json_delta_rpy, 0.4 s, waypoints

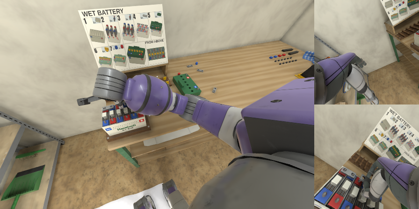R 453 -29 991, 0 -1 -100, 98 -18 0, 6, tips 18 32 106, 18 61 108, 6 44 63, -10 42 56. L 331 399 1095, 0 0 -100, -100 0 0, 96, tips 15 12 123, 21 -106 124, 4 -106 125, -13 -107 122. Base. Head -27 53. Camera 122 -34 1369, 53 -28 -80, -46 -89 0

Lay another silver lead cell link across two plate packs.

{"right": {"position": {"x": 0.1, "y": 1.5, "z": -2.7}, "rotation": {"roll": 0.2, "pitch": -0.1, "yaw": 0.2}, "grip": 0.00, "thumb": {"thumb_x": -0.5, "thumb_y": 2.9, "thumb_z": -1.1}, "index": {"index_x": 0.9, "index_y": -5.4, "index_z": -2.5}, "middle": {"middle_x": 0.0, "middle_y": 0.0, "middle_z": -0.1}, "ring": {"ring_x": 0.0, "ring_y": 0.0, "ring_z": -0.1}}, "left": {"position": {"x": -0.3, "y": -0.6, "z": 0.3}, "rotation": {"roll": 0.0, "pitch": 0.1, "yaw": 0.0}}, "head": {"pan": 0.1, "tilt": -0.1}}
